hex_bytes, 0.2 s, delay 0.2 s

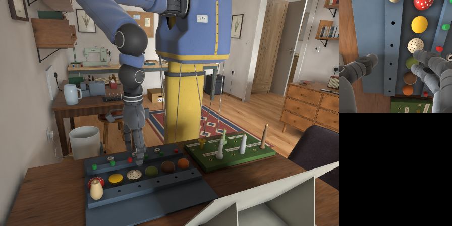R -103 379 597, 2 100 1, -38 0 93, 65, tips 0 -45 177, 15 43 178, -15 43 178. Base. Camera 1293, 1 36 93, 100 -3 0

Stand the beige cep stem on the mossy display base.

A3A7CD83E80080080090D800800800800800800800800800800800800
